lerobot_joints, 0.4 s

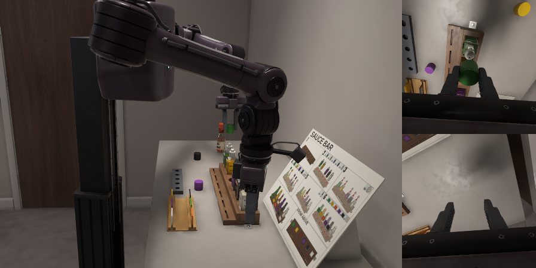R joints 106 78 -123 112 -73 -4 -49, 386 -377 1057, 0 0 -100, -15 -99 0, 50. L joints 89 83 -103 133 -73 -7 63, 325 278 1074, 4 -12 -99, 96 27 0, 31. Torso joints 916. Base. Camera 336 -1091 1432, -9 96 -27, 99 10 3
{"right_j1.pos": 105.6, "right_j2.pos": 78.0, "right_j3.pos": -122.5, "right_j4.pos": 112.2, "right_j5.pos": -72.8, "right_j6.pos": -3.6, "right_j7.pos": -48.7, "right_grip.pos": 46, "left_j1.pos": 88.9, "left_j2.pos": 83.3, "left_j3.pos": -103.4, "left_j4.pos": 132.8, "left_j5.pos": -72.8, "left_j6.pos": -7.0, "left_j7.pos": 63.2, "left_grip.pos": 28, "t1.pos": 916.0, "forward.pos": 0.0, "left.pos": 0.0, "turn_left.pos": 0.0}

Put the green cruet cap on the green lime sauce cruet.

{"right_j1.pos": 105.6, "right_j2.pos": 77.9, "right_j3.pos": -122.5, "right_j4.pos": 112.1, "right_j5.pos": -72.8, "right_j6.pos": -3.5, "right_j7.pos": -48.7, "right_grip.pos": 46, "left_j1.pos": 85.0, "left_j2.pos": 81.6, "left_j3.pos": -105.5, "left_j4.pos": 130.2, "left_j5.pos": -68.0, "left_j6.pos": -10.5, "left_j7.pos": 61.0, "left_grip.pos": 1, "t1.pos": 916.0, "forward.pos": 0.0, "left.pos": 0.0, "turn_left.pos": 0.0}
